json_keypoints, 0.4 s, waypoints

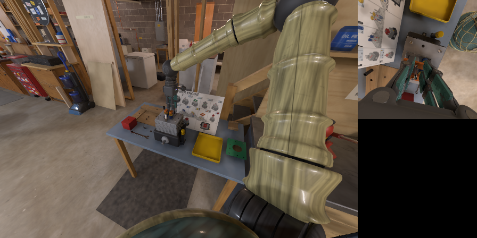R 701 -356 276, 0 0 -100, -58 82 0, 21. Base. Head -32 38. Camera 123 -47 683, 67 -42 -62, -53 -85 0
{"arm": {"points": [701.0, -356.9, 396.4, 713.3, -373.1, 276.3, 689.5, -339.5, 276.4]}, "base": [0.0, 0.0, 0.000], "head": [-0.560, 0.663]}

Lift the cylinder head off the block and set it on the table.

{"arm": {"points": [702.1, -356.8, 396.0, 707.9, -364.5, 276.0, 696.4, -347.9, 276.0]}, "head": [-0.557, 0.662]}
